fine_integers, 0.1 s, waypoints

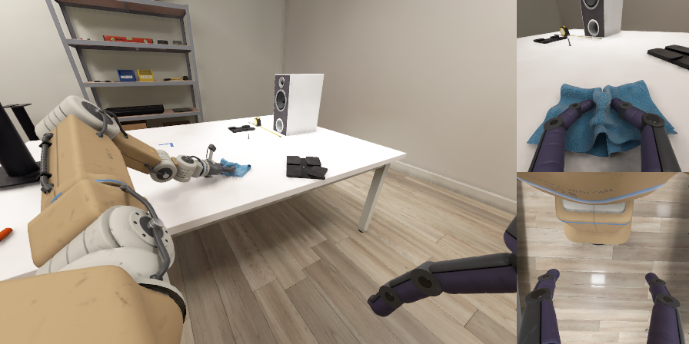R 316 44 187, -16 0 -99, 0 100 0, 126, tips 0 -74 146, 0 74 147. L 400 780 11, 79 49 -37, 53 -85 0, 25, tips 0 20 147, 0 -21 147. Camera 177 84 361, 41 79 -46, 89 -46 0
31629,4352,18651,16,-29760,-9,12610,0,-7438,14612,0,7362,14675,39990,78017,1147,-22812,-6553,-15501,2475,0,2003,14650,0,-2132,14702

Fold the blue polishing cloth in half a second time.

31656,4374,18651,11,-29857,38,12610,0,-7436,14613,0,7360,14675,39901,78064,1087,-22806,-6714,-15386,1434,0,1403,14650,0,-1532,14702
